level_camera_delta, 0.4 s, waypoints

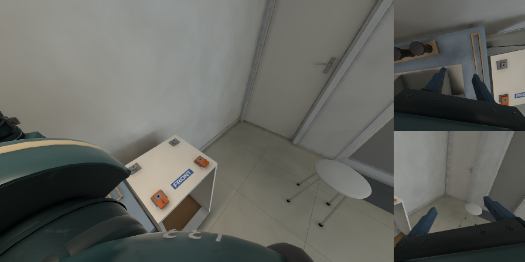R 474 266 -137, 33 12 94, 89 -37 -26, 110. L -558 387 301, -5 99 13, 92 -1 38, 62. Base. Head 33 39. Camera 1333, 0 63 78, 100 0 0

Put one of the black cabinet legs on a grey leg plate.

R500500500 L432511487494447496500 B500500500
